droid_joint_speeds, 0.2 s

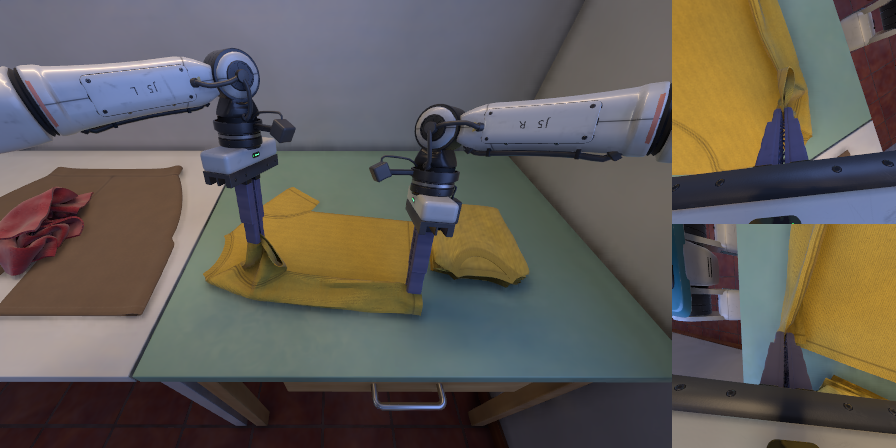R joints 106 23 -118 83 -51 86 -37, 408 -120 859, -43 4 -90, 90 -6 -43, 3. L joints 101 29 -100 78 -68 98 -59, 472 172 902, -28 1 -96, -92 29 27, 3. Torso joints 290. Base. Head 3 45. Camera 151 4 1261, 70 4 -71, 5 -100 0

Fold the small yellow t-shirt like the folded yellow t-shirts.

[-0.16, -0.14, 0.00, -0.40, 0.08, 0.18, -0.16, 0.98, -0.17, -0.26, -0.02, -0.52, -0.09, 0.04, -0.59, 1.00, 0.000, 0.000, 0.000, 0.00, 0.00, 0.00]
